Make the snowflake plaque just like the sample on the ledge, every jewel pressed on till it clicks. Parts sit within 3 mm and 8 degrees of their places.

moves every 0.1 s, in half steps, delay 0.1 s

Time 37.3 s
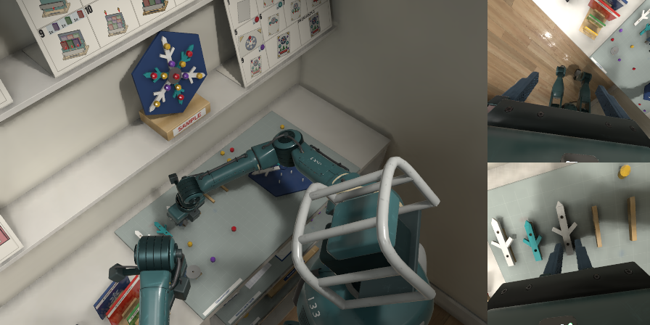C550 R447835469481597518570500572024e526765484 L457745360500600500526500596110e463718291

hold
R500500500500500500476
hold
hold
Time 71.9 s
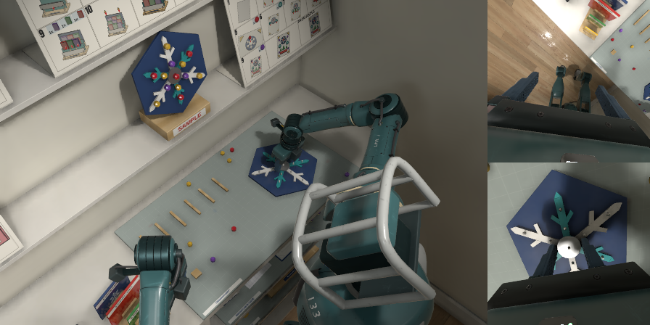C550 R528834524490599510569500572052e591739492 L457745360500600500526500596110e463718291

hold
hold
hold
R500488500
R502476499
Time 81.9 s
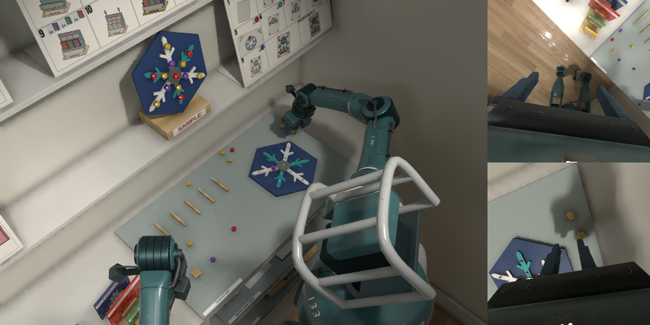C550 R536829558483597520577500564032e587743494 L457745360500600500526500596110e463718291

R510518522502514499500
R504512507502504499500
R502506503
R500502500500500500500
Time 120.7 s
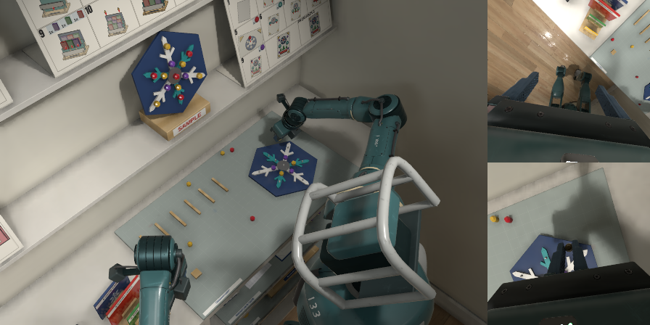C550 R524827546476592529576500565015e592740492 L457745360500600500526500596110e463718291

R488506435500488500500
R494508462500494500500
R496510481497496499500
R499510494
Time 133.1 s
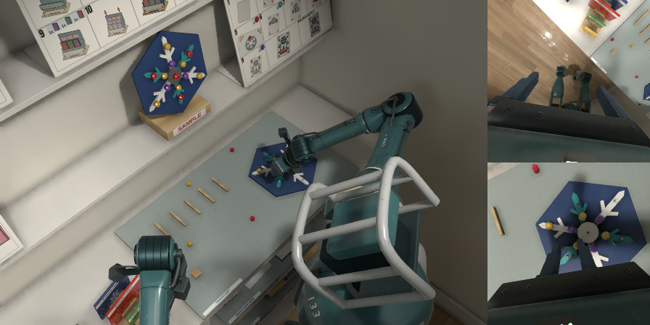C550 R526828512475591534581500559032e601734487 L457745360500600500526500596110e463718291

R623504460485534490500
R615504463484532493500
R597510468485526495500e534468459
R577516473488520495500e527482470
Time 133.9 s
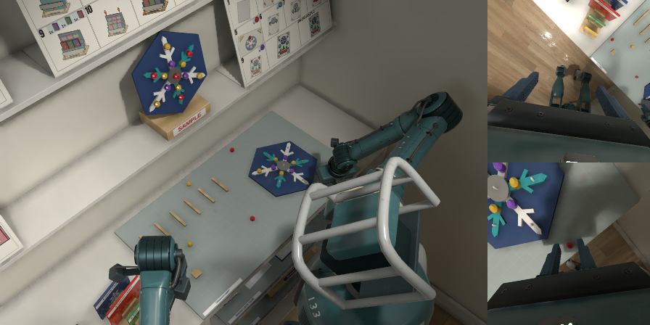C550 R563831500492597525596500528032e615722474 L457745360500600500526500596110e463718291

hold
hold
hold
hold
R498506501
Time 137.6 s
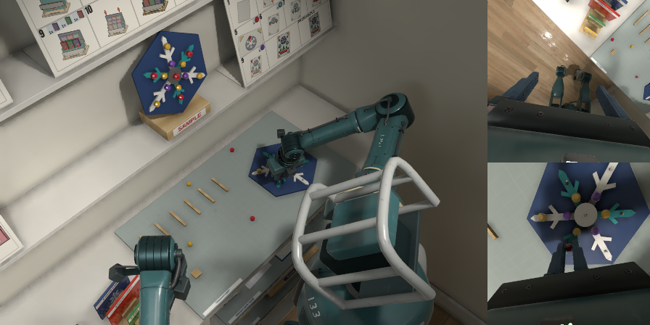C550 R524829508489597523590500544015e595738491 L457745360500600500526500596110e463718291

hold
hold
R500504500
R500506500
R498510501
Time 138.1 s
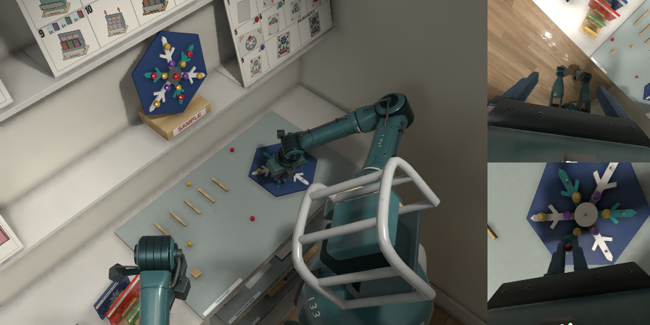C550 R524830508489597523590500544015e595738491 L457745360500600500526500596110e463718291

R500510500
R500510500
R500510500
R500510500
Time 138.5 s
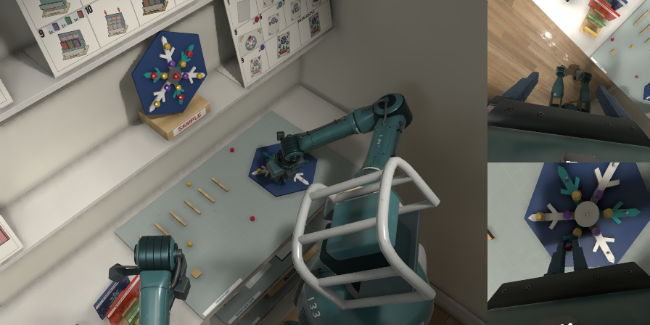C550 R524832508489597523590500544015e594738491 L457745360500600500526500596110e463718291

R500510500
R500510500
R500510500
hold
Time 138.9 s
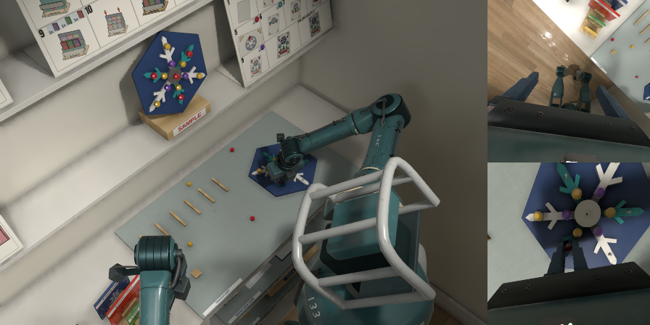C550 R524834508489597523590500544015e593739492 L457745360500600500526500596110e463718291

R500502500
R500500500
hold
hold
R500500500500500500515
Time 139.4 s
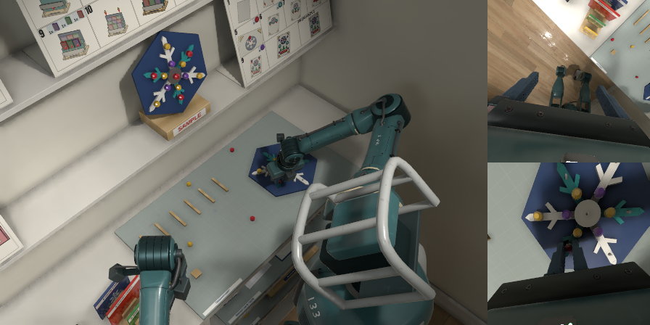C550 R524834508489597523590500544015e593739492 L457745360500600500526500596110e463718291

R500500500500500500506
hold
hold
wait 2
R500488500
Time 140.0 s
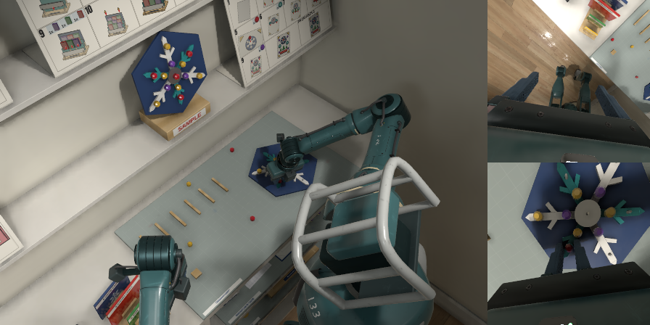C550 R524834508489597523590500544021e593739492 L457745360500600500526500596110e463718291

R500476500
R497468499
R490470499501498502500
R463480501504498502500
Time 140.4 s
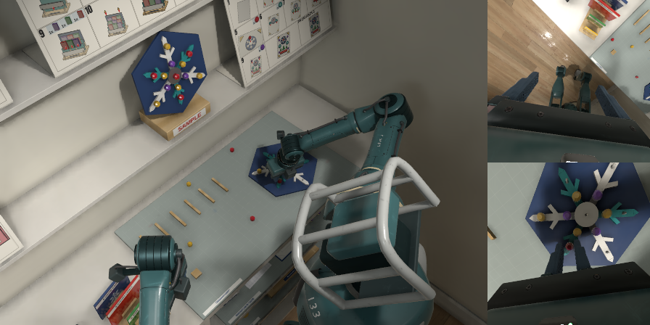C550 R524830508489597523590500544021e594738491 L457745360500600500526500596110e463718291

R433492500506498503511
R401500500509498504500
R378500502510496506500
R367498502510496506500
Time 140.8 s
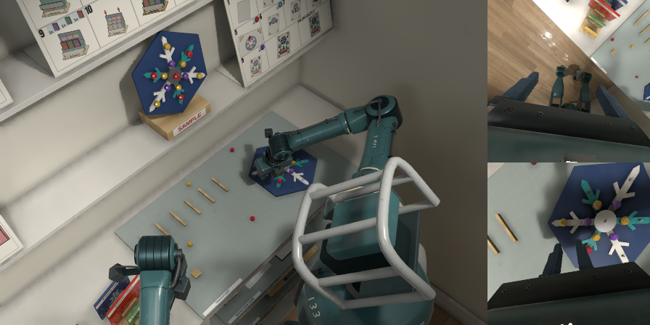C550 R511827508486595527589500545030e587743494 L457745360500600500526500596110e463718291

R366498500513496506500e392556510
R367500499513496506500e392546501
R366498500513496506500e391540492
R368500501511496507500e390538483
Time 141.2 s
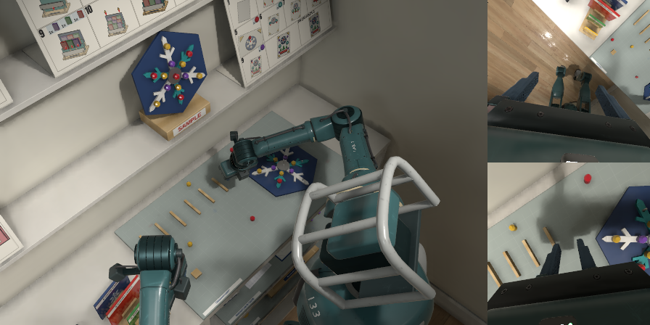C550 R482827508481592534588500548032e564755496 L457745360500600500526500596110e463718291

R373500501511496507500e397534475
R393506500511496507500e409526472
R417514500510496506500
R447518501
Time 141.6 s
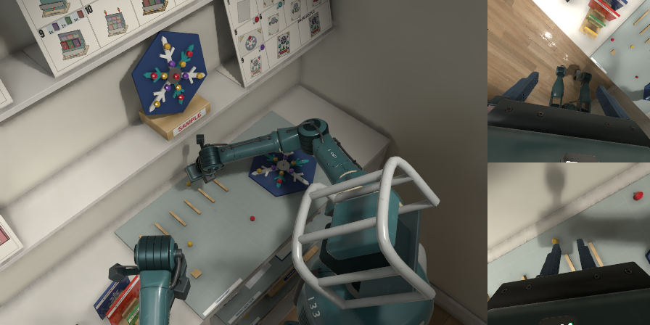C550 R456828507476588541587500550032e542763491 L457745360500600500526500596110e463718291

R475516501
R494512501
hold
hold
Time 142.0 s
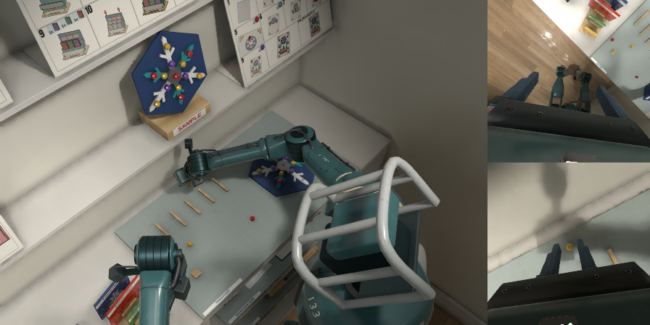C550 R448831507475587543586500551032e535765488 L457745360500600500526500596110e463718291

R501502502
hold
hold
R498506501
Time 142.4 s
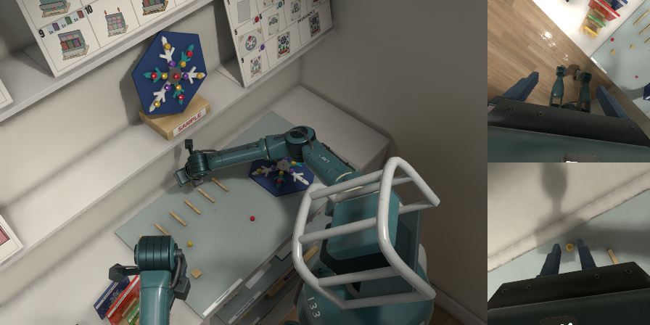C550 R448832507475587543586500551032e535765488 L457745360500600500526500596110e463718291

R498516501501500502495
R498524501
R501524502
R500518500
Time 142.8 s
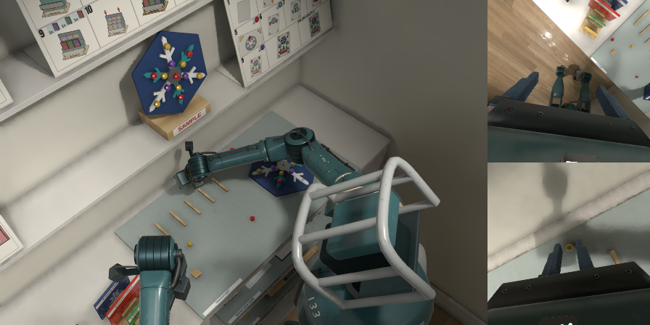C550 R448835508474586543586500551027e535767487 L457745360500600500526500596110e463718291

R499512498
hold
R500502500
R501500502500500500473
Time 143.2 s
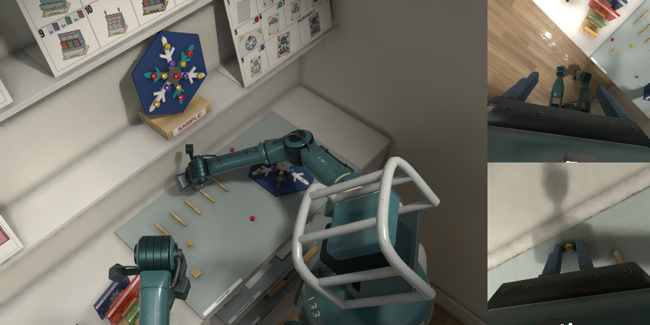C550 R448837508474586543586500551027e534768487 L457745360500600500526500596110e463718291

hold
R500500500
hold
hold
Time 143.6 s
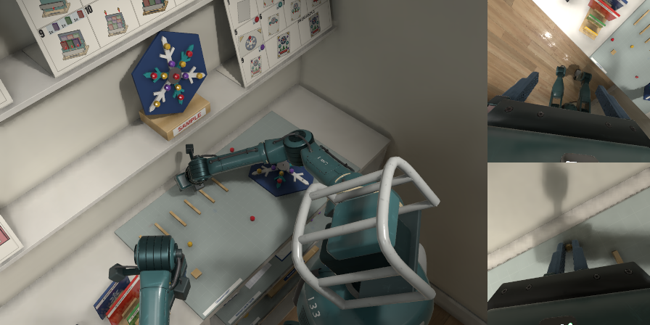C550 R448837508474586543586500551015e534768487 L457745360500600500526500596110e463718291

hold
R500484500
R502468499
R513456499
R531454501500498500500
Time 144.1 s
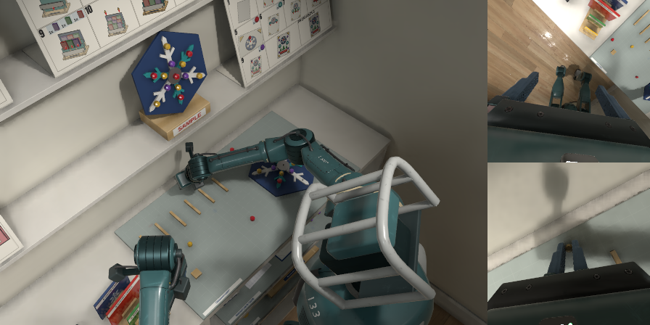C550 R448834508474586543586500551014e535767487 L457745360500600500526500596110e463718291

R564466502
R599484502500498500500e594470533
R619496502500496500500e608464529
R626500500e614460521
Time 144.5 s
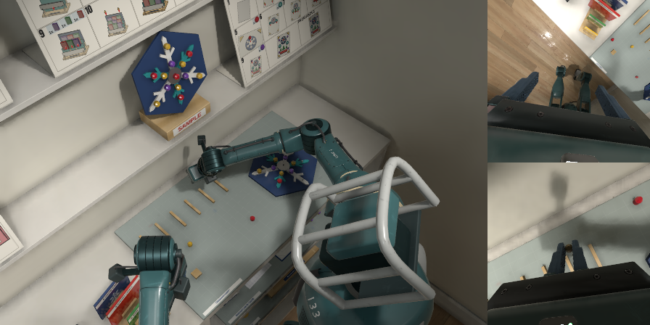C550 R461827508473586543585500552015e549761493 L457745360500600500526500596110e463718291

R628504501499496498500
R628504501
R628502501499498498500
R631502502499496498500
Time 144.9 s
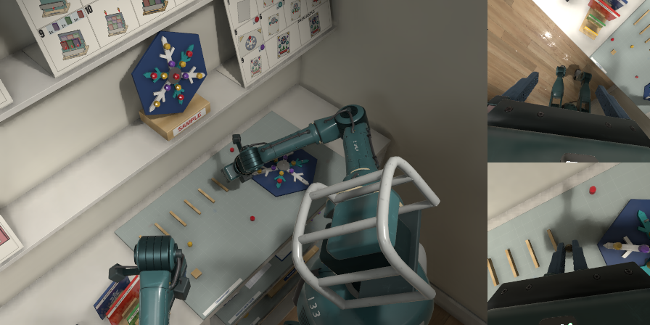C550 R488827508472586542584500555015e573752496 L457745360500600500526500596110e463718291

R631504502500496500500
R628502501500496500500
R626502500e584434458
R619502502499498498500e575440454
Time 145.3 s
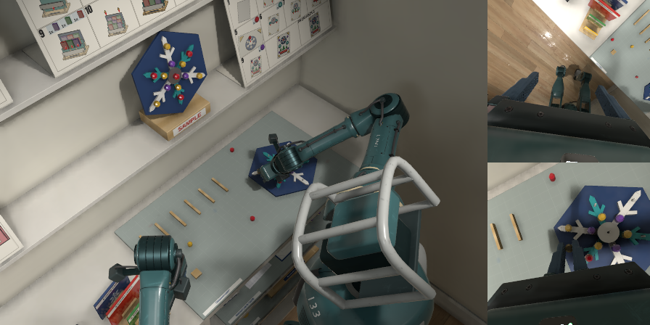C550 R516827509471586542582500557014e594737491 L457745360500600500526500596110e463718291

R605502501500498500500e560448456
R586502500500498500500e542460461
R558506501499498498500e529476474
R536508502e515490486
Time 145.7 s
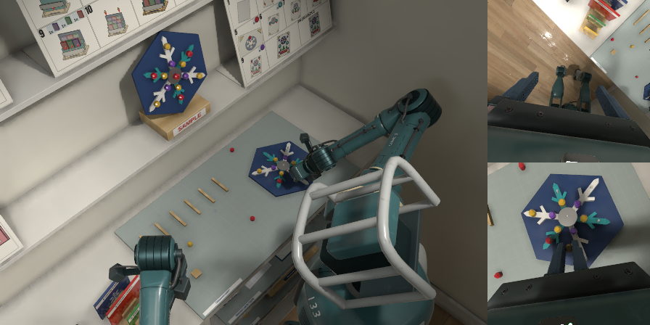C550 R538827509470586541581500558014e607726482 L457745360500600500526500596110e463718291

R517508502e509496495
R505508501e498506501
R500506500e501502502
R500504500e501502502
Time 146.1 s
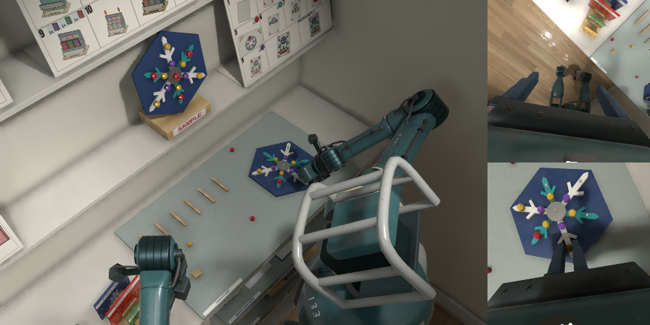C550 R543829509471587540581500559014e610725480 L457745360500600500526500596110e463718291

hold
hold
hold
R500502500
R498506501
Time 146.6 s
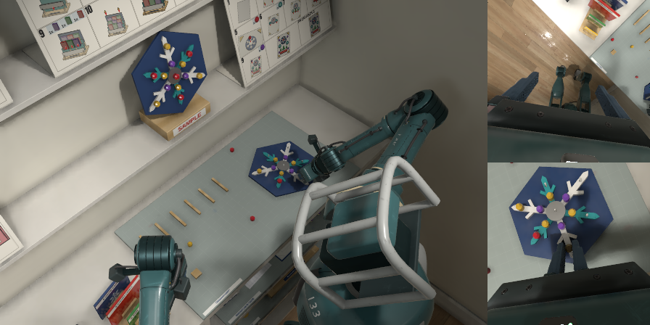C550 R543829509471587540581500559014e609725480 L457745360500600500526500596110e463718291

R498510501
R498510501
R500510500
R500510500
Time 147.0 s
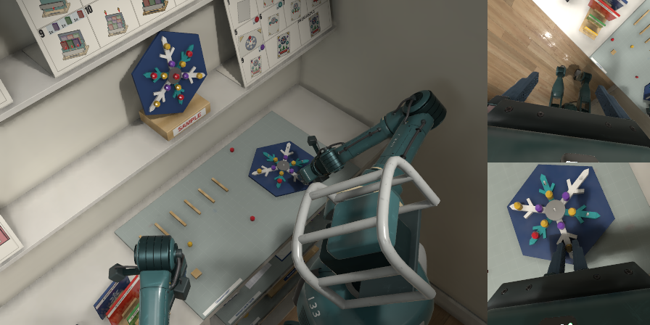C550 R543831509471587540581500559014e609727481 L457745360500600500526500596110e463718291

R500510500
R500510500
R500510500
R500510500
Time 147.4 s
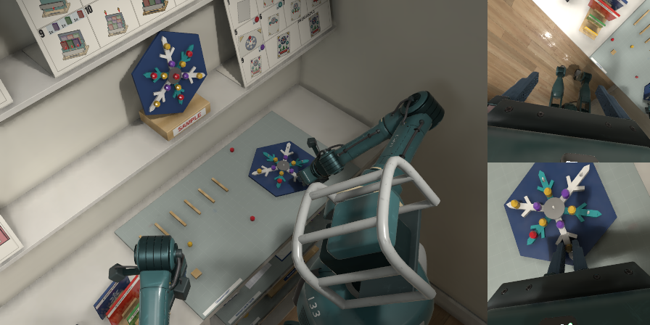C550 R543833509471587540581500559014e608728482 L457745360500600500526500596110e463718291

hold
R500502500
R500500500
hold
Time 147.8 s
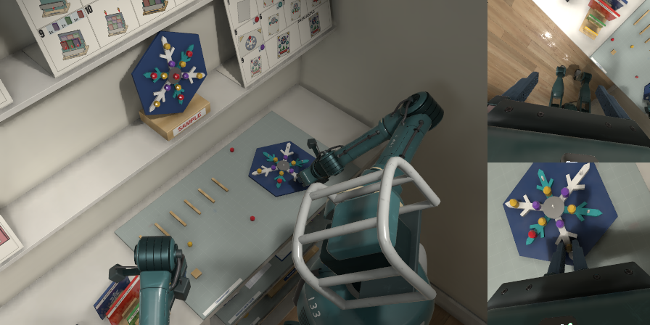C550 R543833509471587541581500559014e608729482 L457745360500600500526500596110e463718290

hold
R498500501500500500515
R498500501500500500506
R500500500
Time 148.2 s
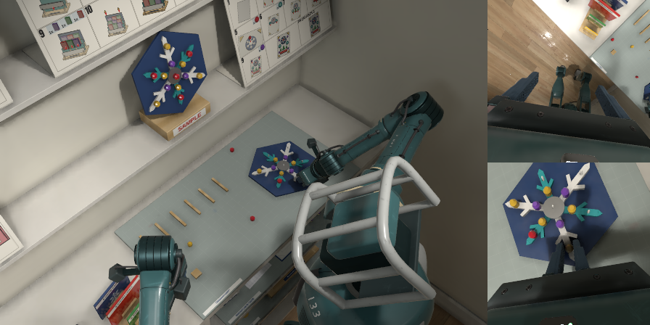C550 R543833509471587540581500559022e608729482 L457745360500600500526500596110e463718291

hold
hold
hold
R500490500
R500480500
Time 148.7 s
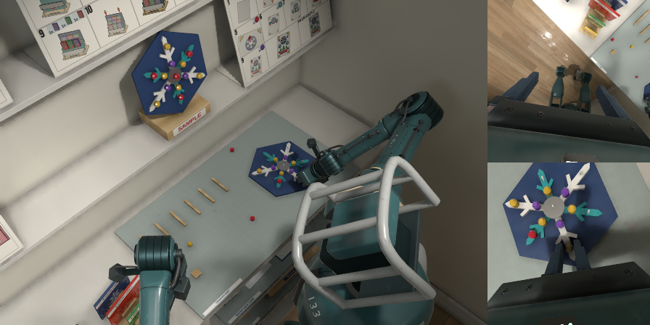C550 R543833509471587540581500559020e608729482 L457745360500600500526500596110e463718291

R498474501
R493474504500498500500
R472482516
R448492533497496499511
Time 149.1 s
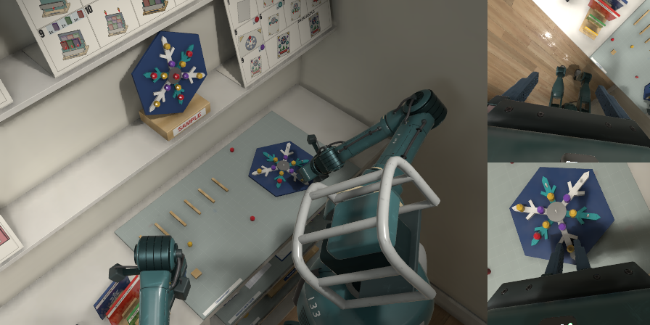C550 R542829510470587540581500559020e609725480 L457745360500600500526500596110e463718291

R422498548495494496500
R404500558495492496500
R397500561495490496500
R396498564495490496500
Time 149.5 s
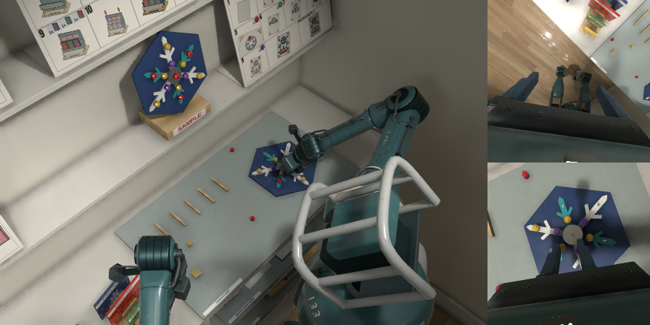C550 R530828517471588537579500562031e599729488 L457745360500600500526500596110e463718291

R398498562495492496500
R398498562495492496500
R398498562495492496500
R401500560495492496500
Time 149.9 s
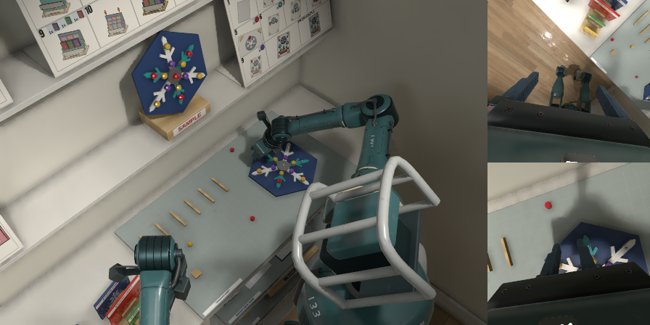C550 R505828532471591531574500567031e584744494 L457745360500600500526500596110e463718291

R415506552497492495500
R434514541498494497500
R460516526
R482514513502498499500
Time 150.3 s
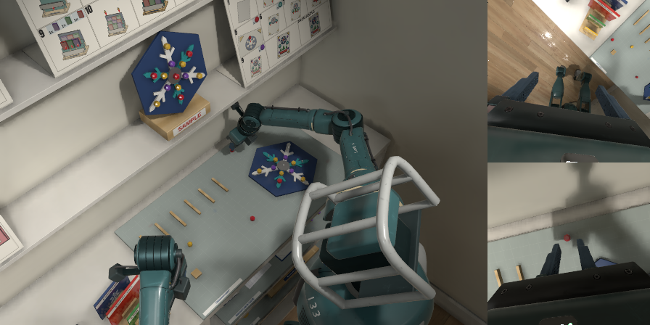C550 R486829543473593525570501571031e565758496 L457745360500600500526500596110e463718290

R497510506
R499506503
hold
hold
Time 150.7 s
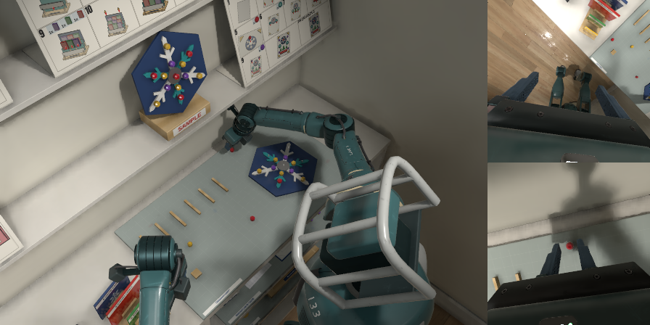C550 R484832545473593525569500572031e562761495 L457745360500600500526500596110e463718291

hold
R501508502
R501516502500502500495
R500522500
R500522500
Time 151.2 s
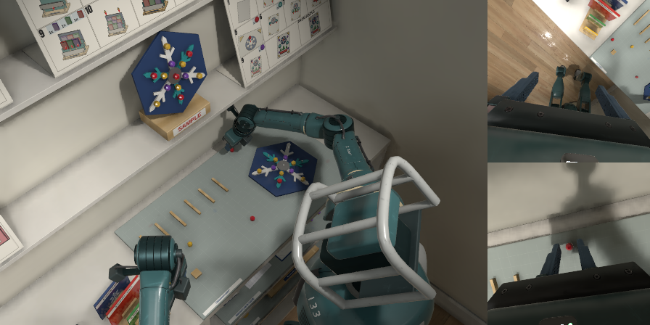C550 R484833545473593526569500572031e561761495 L457745360500600500526500596110e463718291

R500518500
R497512499
Re498492501
hold
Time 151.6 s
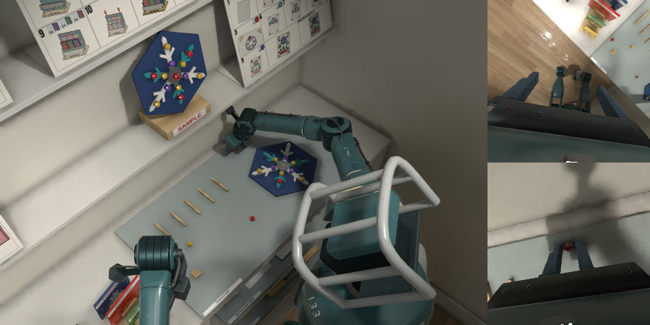C550 R484837545473593526570500572026e560763494 L457745360500600500526500596110e463718291

R501498502
R500500500500500500473
hold
hold
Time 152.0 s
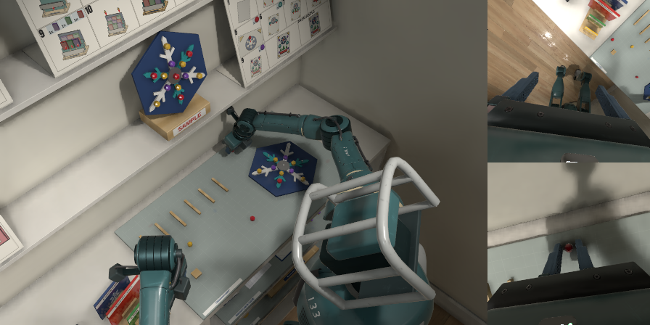C550 R484837545473593526570500571026e560762495 L457745360500600500526500596110e463718291

hold
hold
hold
R500484500
R502468499
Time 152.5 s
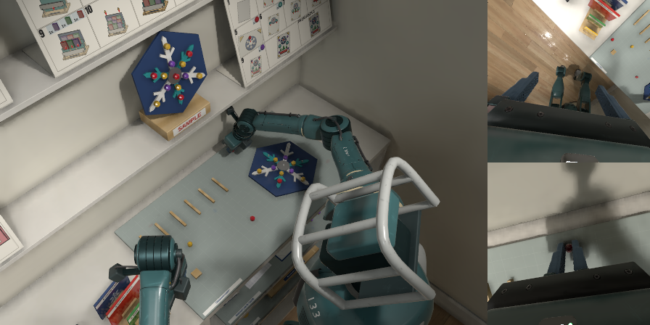C550 R484837545473593526570500571015e560762495 L457745360500600500526500596110e463718291

R512456497500496500500
R528456493500488500500
R558468484500476500500
R587484474500464500500
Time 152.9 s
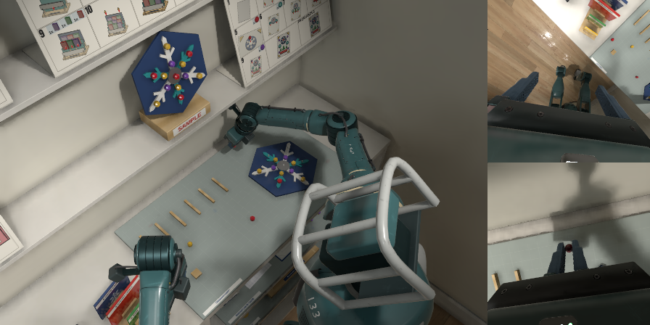C550 R485831544472593526568500573015e565758496 L457745360500600500526500596110e463718291

R606496470500456500500
R612500466500452500500
R612502466500450500500
R615502467499452498500
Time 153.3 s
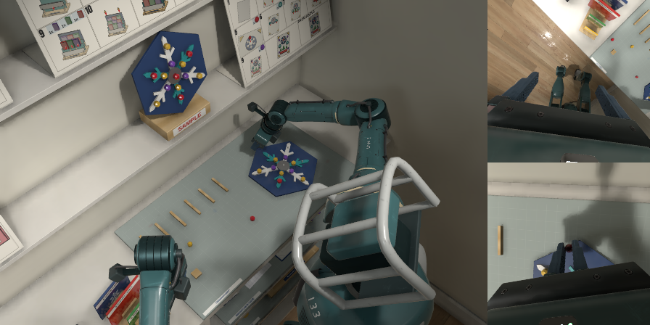C550 R507827538466592516542500591015e585744494 L457745360500600500526500596110e463718291

R613502468499452498500
R610502470500454500500
R594502475500460500500
R576502479500468500500
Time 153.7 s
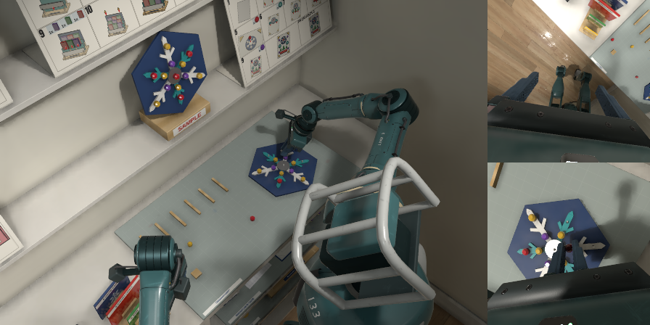C550 R531827532462593504508500600015e597732489 L457745360500600500526500596110e463718291

R551506484500478500500
R532508491499486498500
R517510497499492498500
R506508499
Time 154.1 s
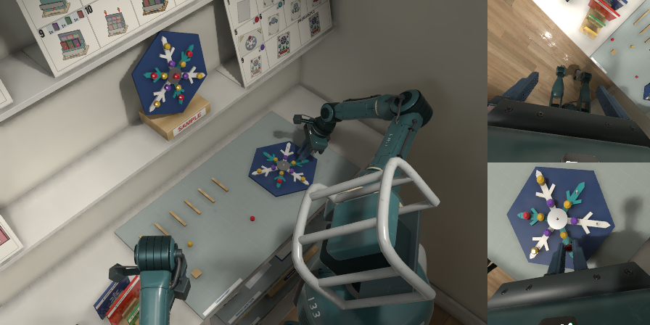C550 R543828528462593497491500600015e603730486 L457745360500600500526500596110e463718291

R502506499
hold
hold
hold
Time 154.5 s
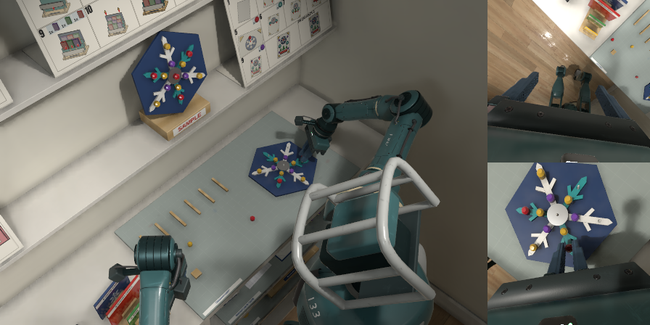C550 R544829528463593496489500599015e603731486 L457745360500600500526500596110e463718291

R498502501
R497506499
R497510499
R497510499
R500510500
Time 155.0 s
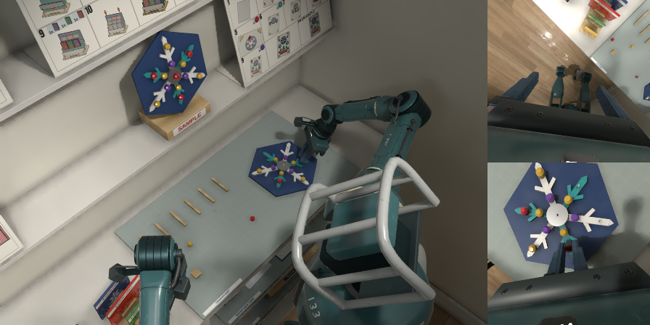C550 R544830528463593496489500599015e602732486 L457745360500600500526500596110e463718291

R500510500
R500510500
R500510500
R500510500
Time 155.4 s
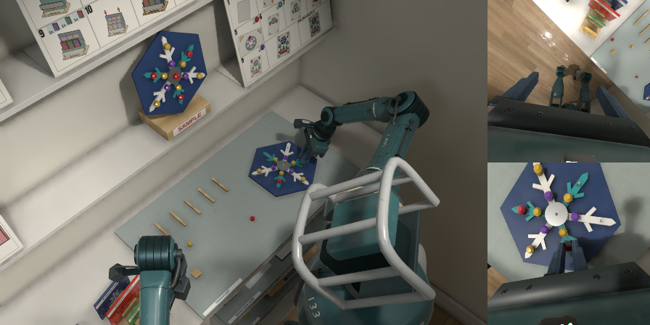C550 R544833528463593496489500599015e601733487 L457745360500600500526500596110e463718291

R500510500
hold
R500502500
R500500500
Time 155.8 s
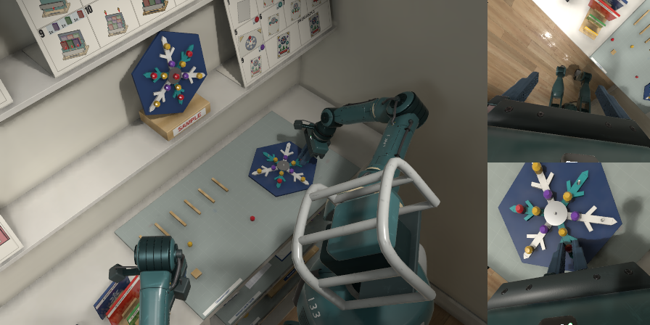C550 R544834528462593496489500599015e601733487 L457745360500600500526500596110e463718291

hold
hold
R500500500500500500514
R500500500500500500506
hold
